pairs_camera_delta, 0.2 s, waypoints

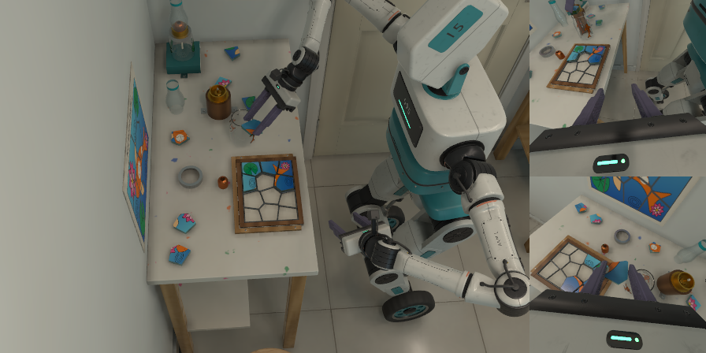R -35 -158 1848, -59 66 46, -47 -75 47, 51. L 227 128 1740, -27 -25 93, 94 -28 20, 65. Base. Camera 2433, 2 -54 -84

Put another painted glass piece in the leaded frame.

R: position x=+4 y=+23 z=-16 rotation rx=-0.3 ry=-5.2 rz=-8.0 grip=-10 | base forward=+0 left=+0 turn_left=+0.0
